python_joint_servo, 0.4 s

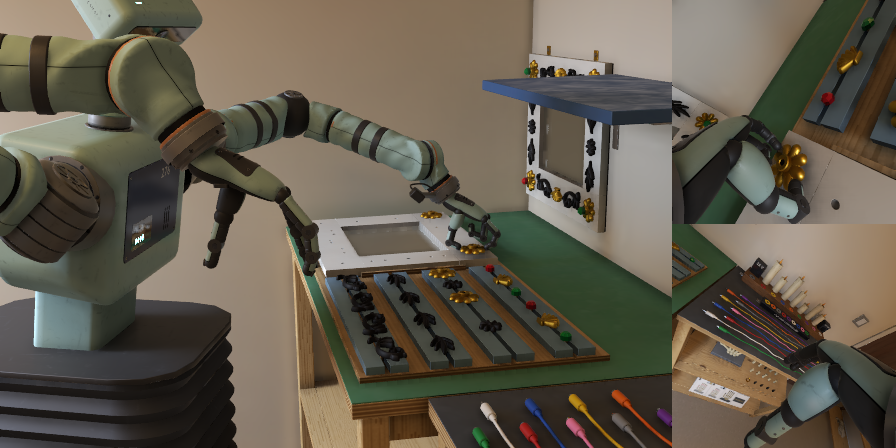R joints 56 133 -36 124 129 -60 41, 397 -394 263, 0 0 -100, 100 0 0, 81, tips 13 -10 103, 18 89 104, 3 90 105. L joints 60 91 -65 93 90 -42 37, 556 454 34, 2 0 -100, -100 1 -2, 28, tips 13 -12 91, 13 -68 92, 5 -38 53. Torso joints 212. Base. Camera 638 -1148 495, -21 95 -24, 98 21 -3
right.servo_j([0.979, 2.323, -0.633, 2.162, 2.258, -1.044, 0.713])
right.gripper.move(0.081)
right.move_thumb(0.013, -0.010, 0.103)
right.move_index(0.018, 0.089, 0.104)
right.move_middle(0.003, 0.090, 0.105)
left.servo_j([1.039, 1.581, -1.128, 1.620, 1.568, -0.736, 0.644])
left.gripper.move(0.028)
left.move_thumb(0.013, -0.012, 0.091)
left.move_index(0.013, -0.068, 0.092)
left.move_middle(0.005, -0.038, 0.053)
torso.move(0.212)
base.move(0.000, 0.000, 0.000)

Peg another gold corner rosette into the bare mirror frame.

right.servo_j([0.978, 2.321, -0.631, 2.161, 2.258, -1.045, 0.714])
left.servo_j([1.032, 1.576, -1.129, 1.617, 1.557, -0.726, 0.646])
left.gripper.move(0.013)
left.move_thumb(0.013, -0.019, 0.090)
left.move_index(0.014, -0.059, 0.090)
